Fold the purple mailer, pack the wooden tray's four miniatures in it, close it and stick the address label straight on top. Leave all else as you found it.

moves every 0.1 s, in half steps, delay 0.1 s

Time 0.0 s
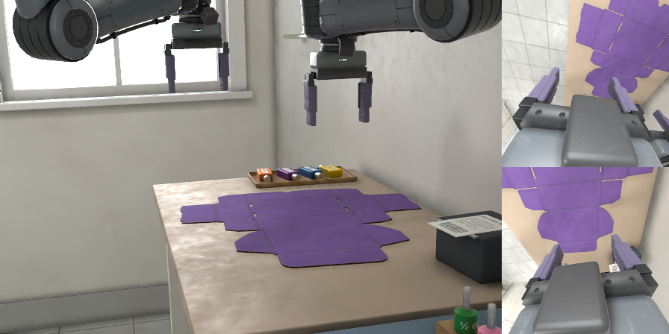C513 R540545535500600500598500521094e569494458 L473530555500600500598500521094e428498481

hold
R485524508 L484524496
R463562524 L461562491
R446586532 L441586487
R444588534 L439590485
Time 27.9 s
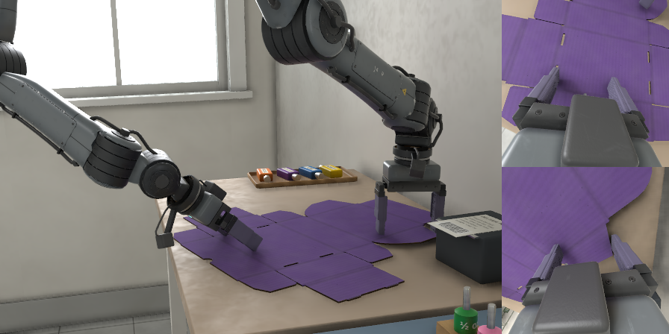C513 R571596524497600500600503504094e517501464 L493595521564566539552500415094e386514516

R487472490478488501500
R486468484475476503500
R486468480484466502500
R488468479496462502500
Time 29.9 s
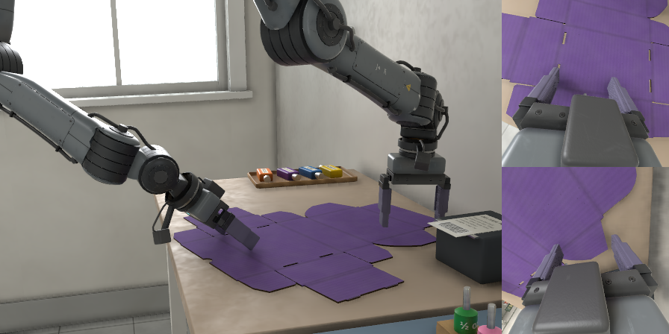C513 R572593524496600502600504503094e518502463 L492595521563568537551500414094e385514517

hold
R496522500 L500500500
R494538499
R496532500 L498514500
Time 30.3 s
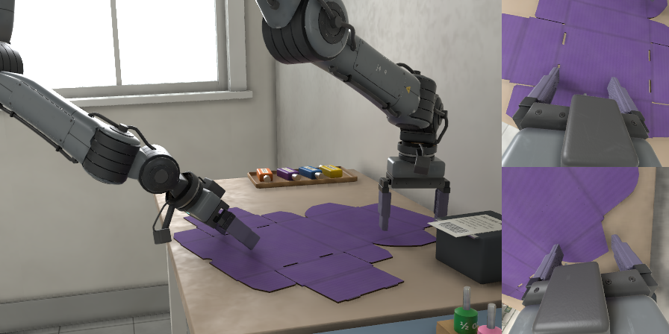C513 R572596524496600503600504503094e518501464 L492595522563568537551500414094e385514517

R496520500 L494528497
R490510499 L494526497
R482510496
R480508496
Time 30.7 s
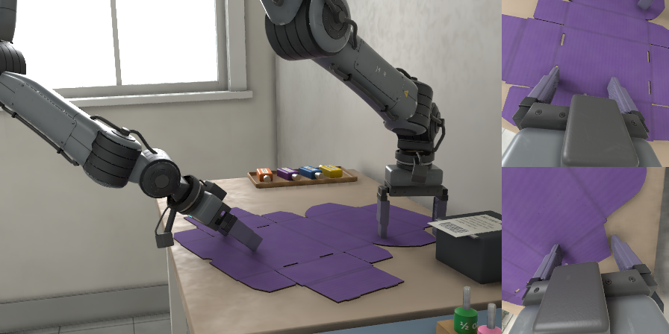C513 R572598524497600502600503503093e519500465 L493595521564566538551500414094e386513516

hold
hold
R486506496
R486502496
R488498497
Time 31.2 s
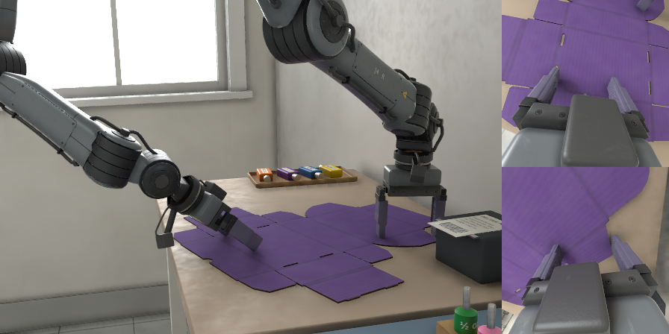C513 R571598524497600503600503503094e518501464 L493595521564566538551500414094e386514516

R486490496496500502500
R486484496492500501500
R486482496488500503500
R485480494484498502500
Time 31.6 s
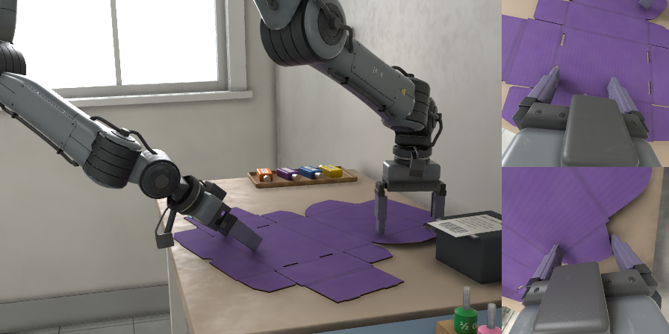C513 R571596524498600500600502503094e517502464 L493595521564566538551500414094e386514516

R483474490477488503500
R482470484475476505500
R484470480483466504500
R484470478496462504500
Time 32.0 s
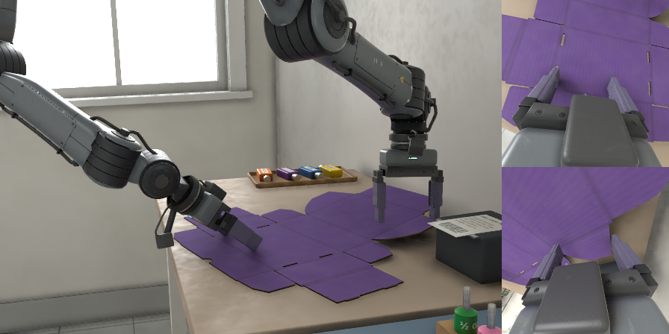C513 R570589522498599485599504511094e518500466 L493595521564566538551500414094e386514516

R482464480507470505500
R480462482515478508500
R481478488511488505500
hold
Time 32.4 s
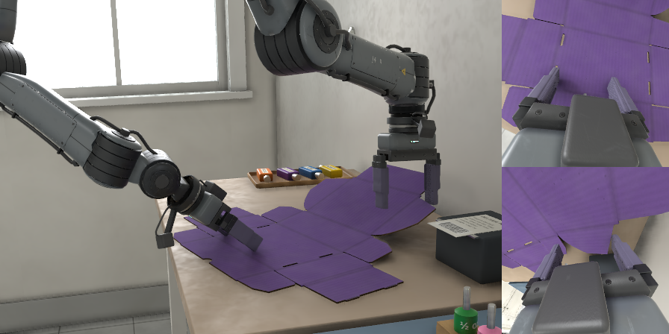C513 R568581518499599489594505533094e514505458 L493595521564566538551500414094e386514516

R488504497
hold
hold
hold
Re514494504
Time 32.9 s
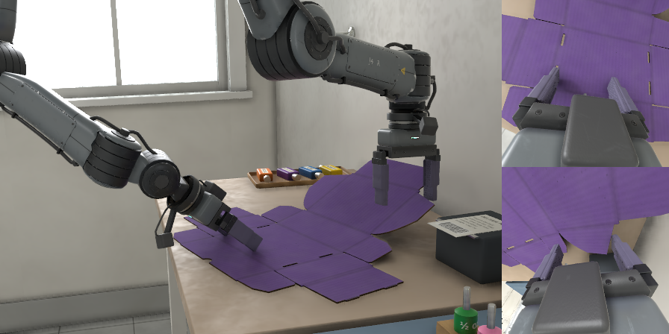C513 R568580518499600490594504534094e512506457 L493595521564566538551500414094e386514516

Re526488505
Re528486505
Re528484505
Re530482505
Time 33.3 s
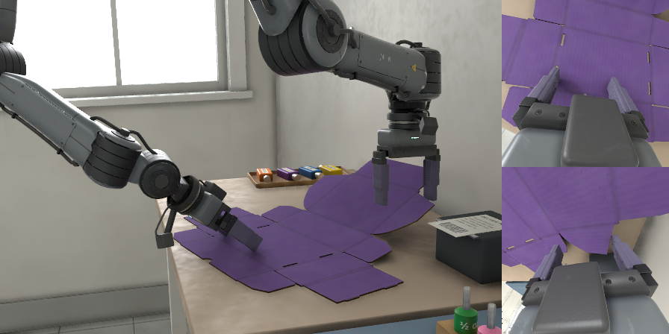C513 R568580518499600490594504534094e517504457 L493595521564566538551500414094e386514516

Re534478506
Re535476508
R488504499e535476508
Re534476506
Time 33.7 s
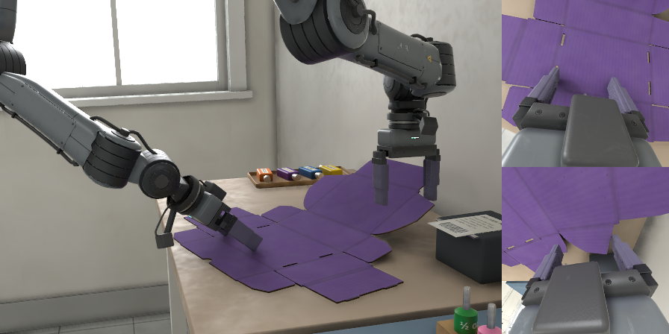C513 R568580518499600490594504534094e524499458 L493595521564566538551500414094e386514516

Re534474506
R488502499e532474506
R479484491507494507500e518492482
R470460484515488510500e505510456
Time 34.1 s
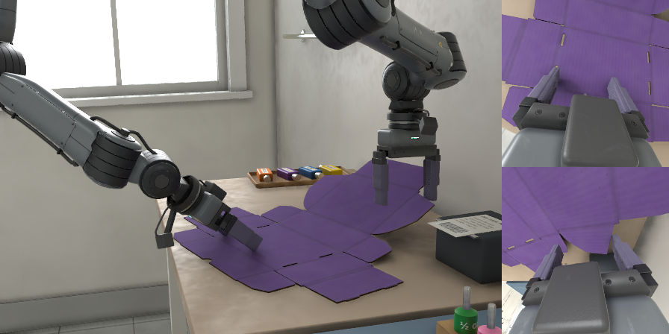C513 R568580518499600490594504534094e532494459 L493595521564566538551500414094e386514516

R473454487517488506500e524494446
R471468487511490505500e552464448
R472476483505492507500e556456454
R470478480505494509500e539468460
